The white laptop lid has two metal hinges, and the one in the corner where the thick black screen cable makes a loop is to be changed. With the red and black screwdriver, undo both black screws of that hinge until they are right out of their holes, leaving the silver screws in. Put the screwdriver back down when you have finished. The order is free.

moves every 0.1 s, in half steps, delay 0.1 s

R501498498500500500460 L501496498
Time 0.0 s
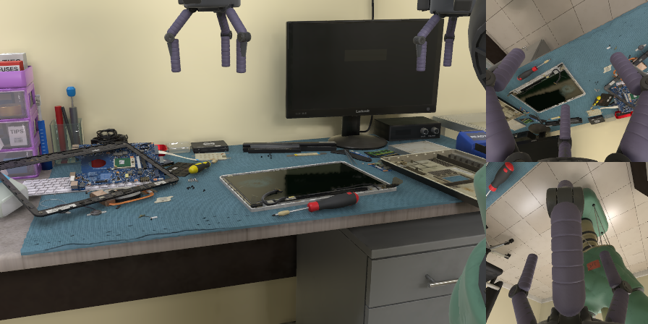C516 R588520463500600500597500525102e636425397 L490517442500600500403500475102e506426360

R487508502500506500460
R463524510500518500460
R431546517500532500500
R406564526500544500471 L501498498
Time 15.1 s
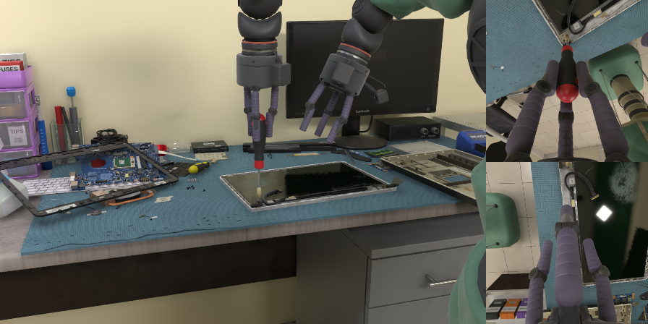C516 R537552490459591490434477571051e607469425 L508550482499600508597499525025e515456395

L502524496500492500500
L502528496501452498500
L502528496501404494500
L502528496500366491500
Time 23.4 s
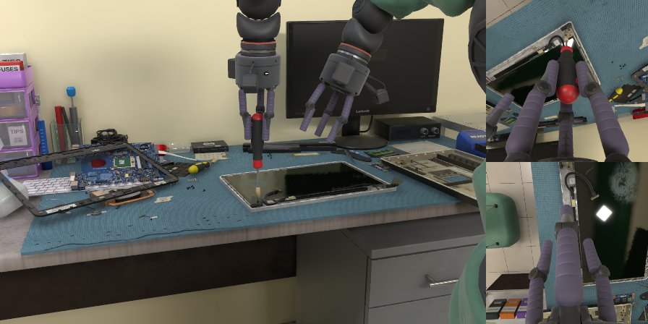C516 R537552490459591490434477571051e607469425 L507550482499600507409502459025e515459395

L503512495503348490500
L503512495503348490500
L503512495504348488500
L503512495504346488500
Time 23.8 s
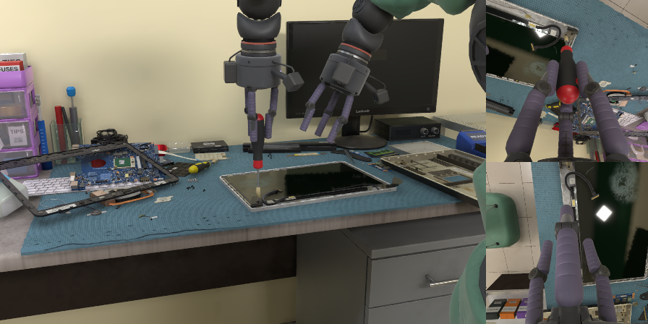C516 R537552490459591490434477571051e607469425 L507550482498600508469507405025e515459395

L503510495503354490500
L503500495502394492500
L502490496500446496500
L502488496499520502500
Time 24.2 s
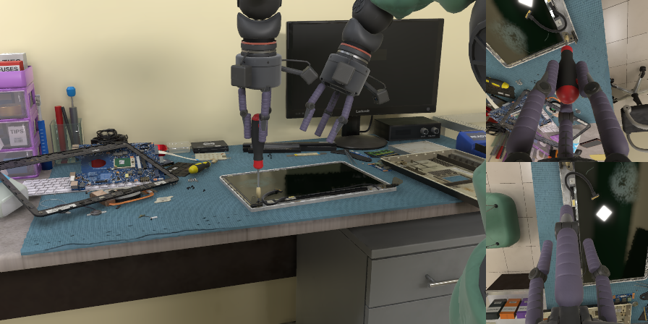C516 R537552490459591490434477571051e607469425 L507550481498600508544508411025e515459394

L501486498499582506500
L501486498499624511500
L500490500499642511500
L502494501498648512500
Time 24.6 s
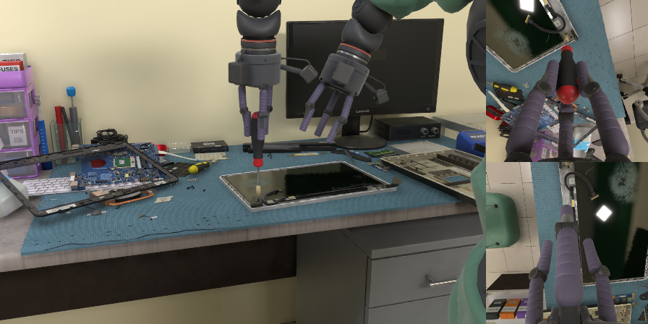C516 R537552490459591490434477571051e607469425 L507549481498600508519508402025e515458394

L502496501498650512500
L503496499498650512500
L503496499498650512500
L503496499498650512500
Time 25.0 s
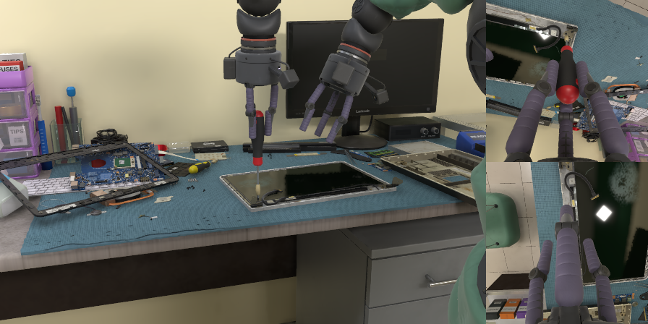C516 R537552490459591490434477571051e607469425 L507549482498600508441505420025e515457394

L502496501498652512500
L504496500496652512500
L504496500496652512500
L505496498498652512500
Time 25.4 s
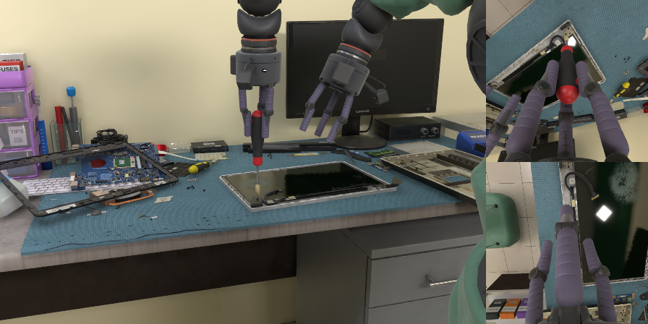C516 R537552490459591490434477571051e607469425 L507548482498600508400499490025e515457395

L505498496498652512500
L504496497499652511500
L504494497499652511500
L505496496498652512500
